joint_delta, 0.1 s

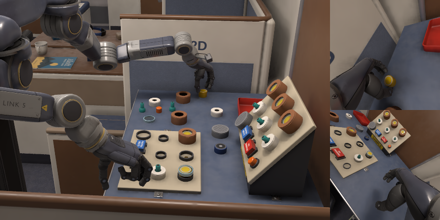R joints 94 103 -110 136 63 -33 35, 341 -250 131, 0 0 -100, 94 34 0, 68, tips 15 5 124, 24 88 126, 6 88 126, -10 40 66, -22 39 59. L joints 66 53 -66 74 20 -73 48, 538 512 40, 0 0 -100, -65 -76 0, 46, tips 15 -16 124, 23 -78 126, 6 -77 126, -10 -40 66, -21 -39 60. Torso joints 620. Base. Camera 490 -989 699, -6 89 -46, 100 7 0

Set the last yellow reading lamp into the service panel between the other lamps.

R500500500500500500500501t500500500i500500500m500501500r500500500l500500500 L500489497491491515502482t500490500i500512500m500511500r500500500l500500500 B500500500
